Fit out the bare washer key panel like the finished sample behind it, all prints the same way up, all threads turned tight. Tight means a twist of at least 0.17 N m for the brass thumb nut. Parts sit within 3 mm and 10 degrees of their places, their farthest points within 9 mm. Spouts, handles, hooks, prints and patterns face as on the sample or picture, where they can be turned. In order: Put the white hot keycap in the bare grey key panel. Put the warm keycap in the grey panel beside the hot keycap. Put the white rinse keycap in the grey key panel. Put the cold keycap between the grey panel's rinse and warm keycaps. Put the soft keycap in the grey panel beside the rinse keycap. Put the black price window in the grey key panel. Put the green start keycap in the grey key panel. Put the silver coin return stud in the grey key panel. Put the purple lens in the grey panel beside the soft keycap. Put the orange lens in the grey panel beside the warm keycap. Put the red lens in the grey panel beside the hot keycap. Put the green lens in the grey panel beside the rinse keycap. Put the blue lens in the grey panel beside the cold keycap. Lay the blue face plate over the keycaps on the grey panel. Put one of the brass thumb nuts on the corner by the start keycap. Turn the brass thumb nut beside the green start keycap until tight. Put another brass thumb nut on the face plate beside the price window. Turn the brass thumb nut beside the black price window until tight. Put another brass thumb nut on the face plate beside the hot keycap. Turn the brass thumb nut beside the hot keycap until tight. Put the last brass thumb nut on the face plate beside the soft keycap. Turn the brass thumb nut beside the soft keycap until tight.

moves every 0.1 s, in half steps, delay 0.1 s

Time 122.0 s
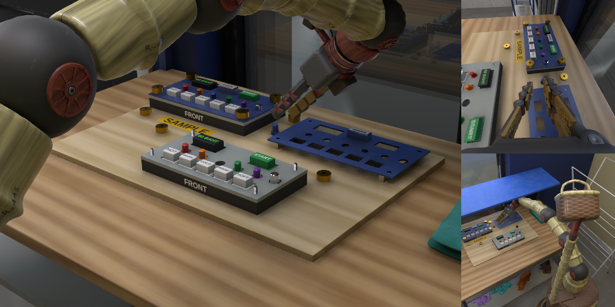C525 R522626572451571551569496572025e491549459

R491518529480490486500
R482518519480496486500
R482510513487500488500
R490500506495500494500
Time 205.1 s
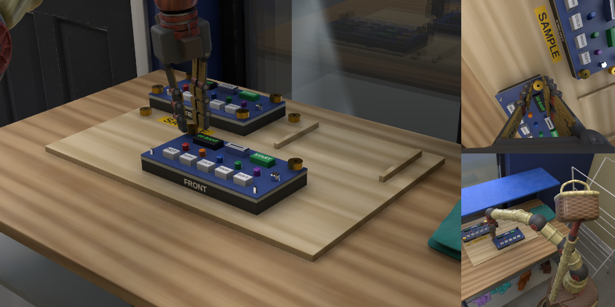C525 R478628564505600506595494530022e449524464

R499496496503564503500
hold
R499496496499500498500
R497496497491470492500
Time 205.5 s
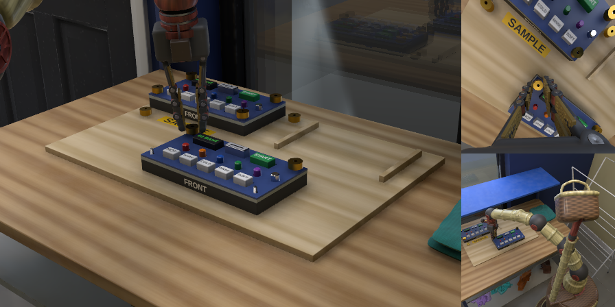C525 R478628564505600505600495503029e449524464

R496498498483446486500
R496500501481416487500
R497498500485390495500
R502494496484376500500
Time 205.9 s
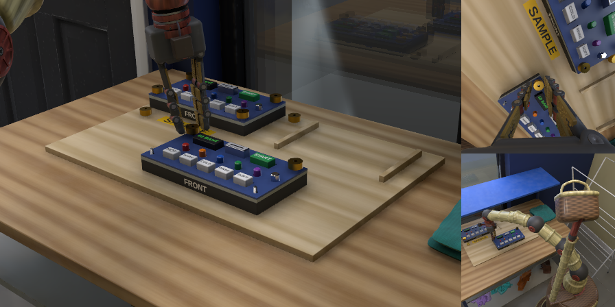C525 R478629564511599499583491555029e447527467

R500494494486374502500
R500496497486374502500
R499496498486372502500
R500496497484372500500
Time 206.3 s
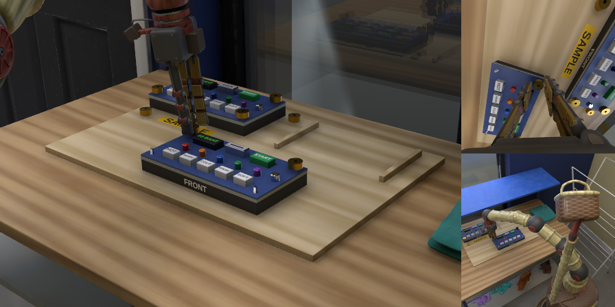C525 R478628564511599499511500599029e447527467

R500496497484374500500
R500496497486374502500
R499496498486372502500
R499496496486372502500
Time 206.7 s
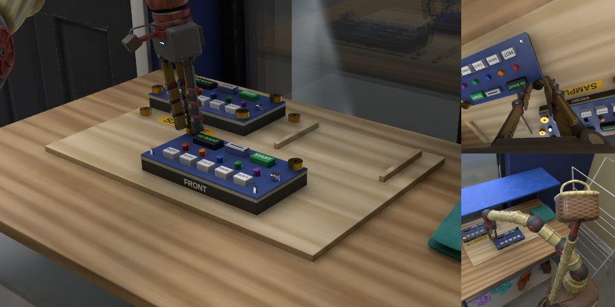C525 R478628564511599499430508571029e447527467

R499496496486374502500
R500496497486374502500
R500496500484374500500
R499496498484372500500
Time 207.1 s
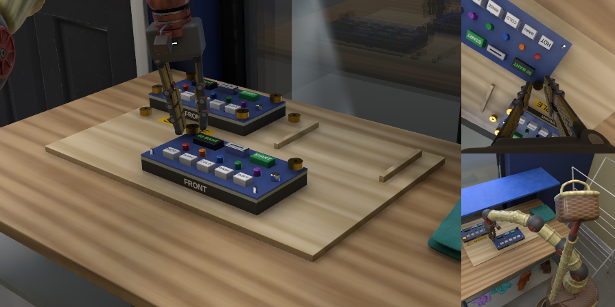C525 R478628564511599499401511490029e447527467

R497496497486372502500
R499494496486374502500
R500494497486374502500
R500496497486372502500
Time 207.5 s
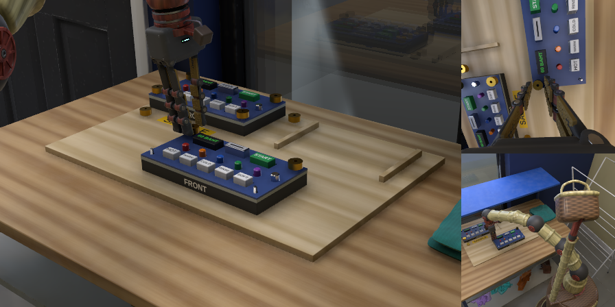C525 R478628564511599499445505417029e447527467

R499498498486372502500
R500496497487374500500
R499496498487374500500
R499496496486372502500
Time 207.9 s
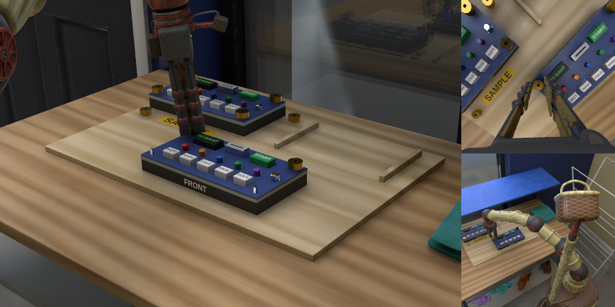C525 R478628564511599499529496404029e447526467

R499496496486378502487
R499496496489402499500
R500496497493434501500
R497496497497466500500
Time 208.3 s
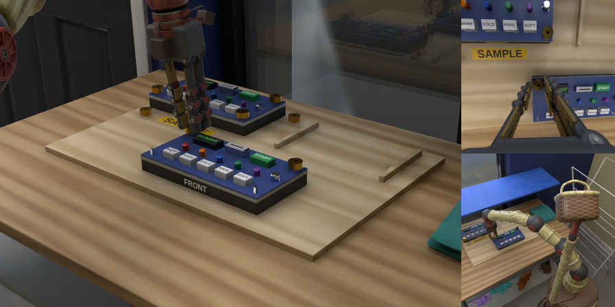C525 R478628564511599499583490445029e447526467

hold
R499496498500498500500
hold
hold
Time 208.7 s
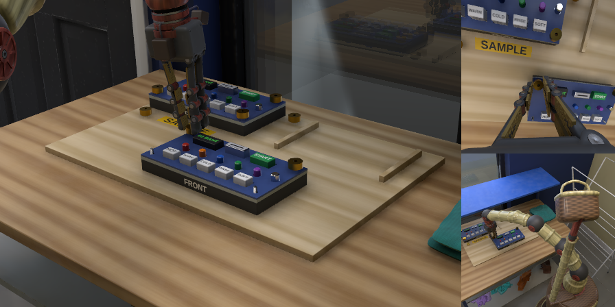C525 R478628564511599499586490450023e447526467

R500494497500500500492
hold
hold
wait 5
R500492497504524499500
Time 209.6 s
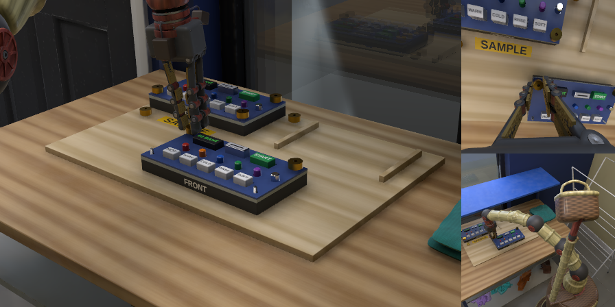C525 R478628564511599499586490450022e447527467

R502492496507550499500
R502492496511586498500
R502492496513610497500
R500494494514624498500
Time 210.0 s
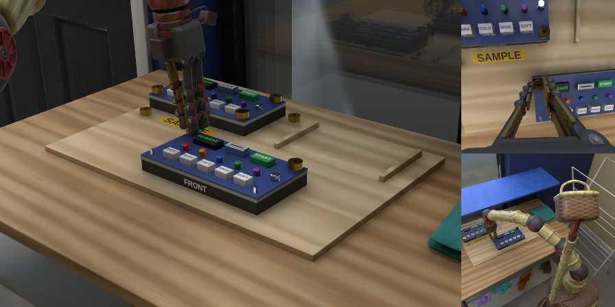C525 R478628564511599499558493419022e447526467

R499494496514628498500
R499494496514628498500
R499494496514628498500
R499494496516628500500
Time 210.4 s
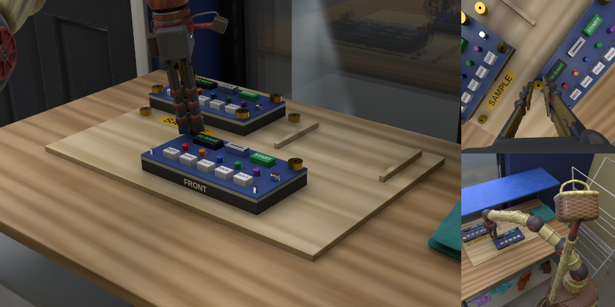C525 R478628564511599499475502403022e447526467

R499496496516628500500
R499496496516628500500
R497496497516628497500
R497496497516628497500
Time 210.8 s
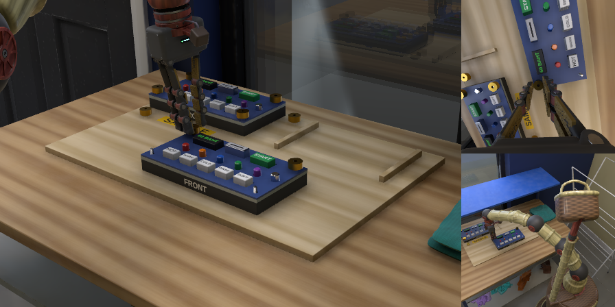C525 R478628564510599499409509459022e447527467

R497496497516628497500
R497496497516626500500
R499496498516626500500
R499496498516628500500
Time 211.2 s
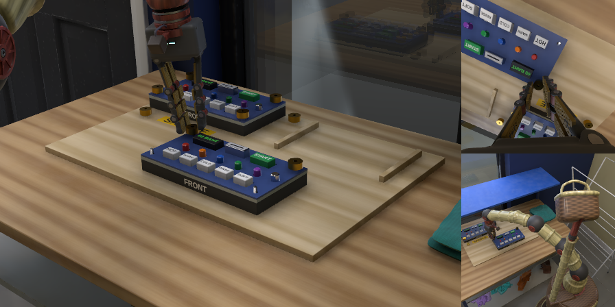C525 R478628564511599499411510545022e447527467

R499496498517628498500
R499496498517628498500
R499496498517628498500
R499496498516628500500
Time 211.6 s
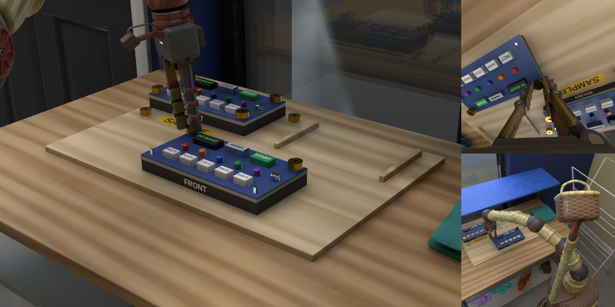C525 R478628564511599499479504598022e447527467

R502496499517628498500
R502496499517626498500
R500496497517626498500
R500496497516628497500
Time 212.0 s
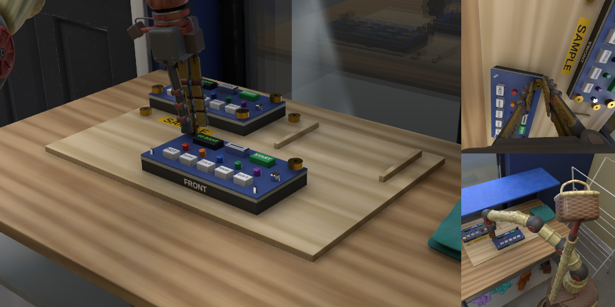C525 R478628564511599498553496585022e447528467

R500496497516624497510
R500496497513598497507
R502496496510566496500
R500496497503528497500
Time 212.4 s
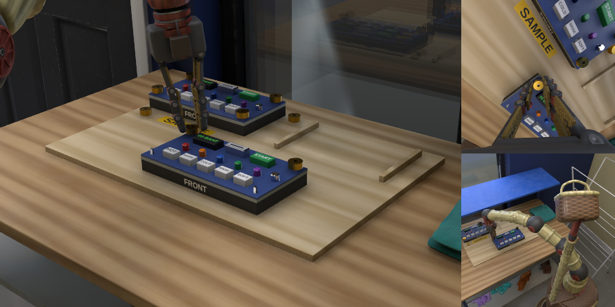C525 R478628564510599499599490513022e447528467

R499496496500498497500
R499494496496470498500
R499494496494448500500
R499494498490416501500
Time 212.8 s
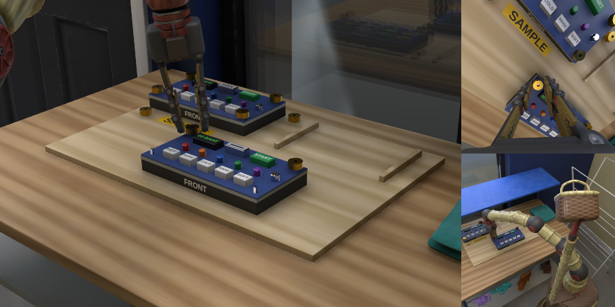C525 R478628564511599499598489518029e447527467

R500498497489390502500
R500496497486376502500
R499496496486374502500
R497494497486374502500
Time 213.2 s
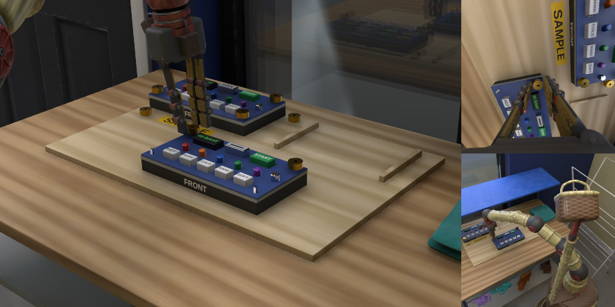C525 R478628564511599499559494581029e447527467

R500496497486374502500
R500496497487374500500
R500496497486374502500
R500494497486374502500
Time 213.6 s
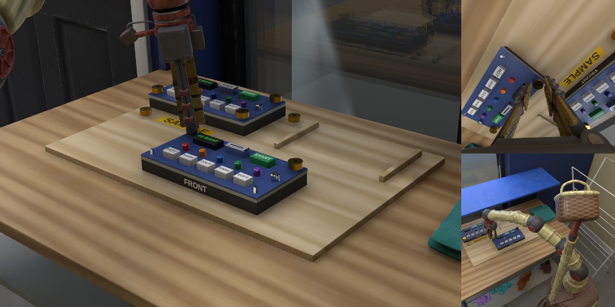C525 R478628564511599499475503597029e447527467

R500496497484374500500
R500498497484374500500
R499496498486374502500
R500496497486374502500
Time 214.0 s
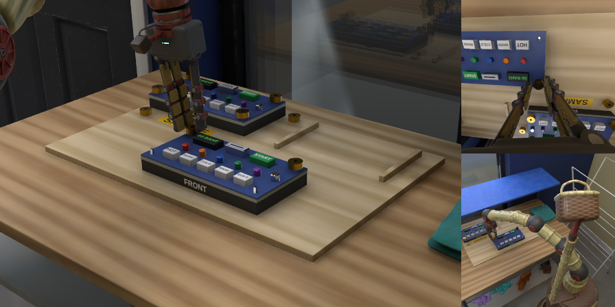C525 R478628564511599499410511542029e447527467

R499496496486374502500
R499496496486374502500
R499494498486374502500
R500494497487374500500
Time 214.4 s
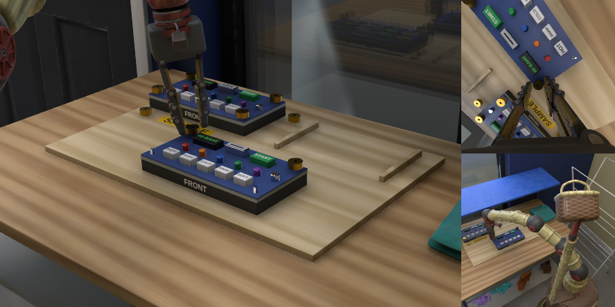C525 R478628564511599499410509457029e447527467

R499494498487374500500
R499496496484374500500
R499496498484374500500
R499498498486374502500
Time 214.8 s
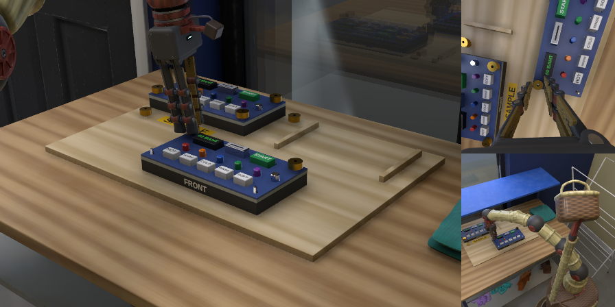C525 R478628564511599498475501403029e447527467

R499498498486374502500
R499496496486374502500
R499494496487378500487
R499494496490402501500
